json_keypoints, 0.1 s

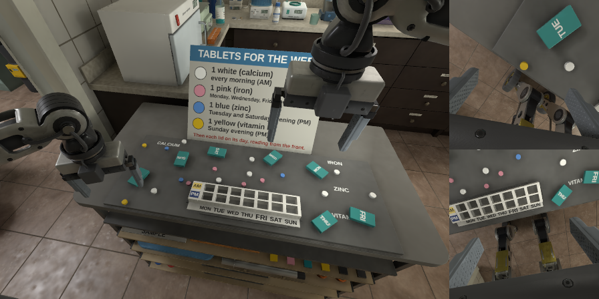R 395 -78 263, 0 0 -100, 0 -100 0, 110. L 333 324 91, 0 0 -100, 41 -91 0, 110. Base. Camera 118 15 508, 67 13 -73, 18 -98 0
{"right": {"points": [395.7, -77.5, 383.1, 395.6, -12.6, 263.0, 395.4, -142.6, 263.1]}, "left": {"points": [333.6, 323.4, 211.3, 360.0, 264.5, 91.1, 306.9, 383.1, 91.6]}, "base": [0.0, 0.0, 0.000]}

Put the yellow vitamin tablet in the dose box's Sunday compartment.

{"right": {"points": [402.9, -99.6, 369.1, 403.5, -54.7, 249.0, 401.8, -144.7, 249.1]}, "left": {"points": [332.3, 324.4, 202.3, 351.7, 282.8, 82.7, 314.9, 365.0, 82.0]}}
